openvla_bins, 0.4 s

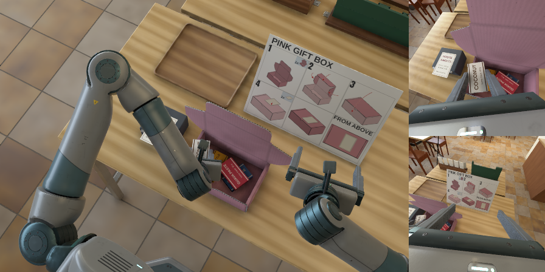R 288 62 1127, 29 -37 88, 93 33 -17, 128. L -13 51 1442, 5 -26 97, 99 10 -2, 51. Base. Camera 1486, -3 -40 -92

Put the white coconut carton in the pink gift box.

128 128 128 128 128 128 255 192 156 149 133 157 179 84 128 128 128
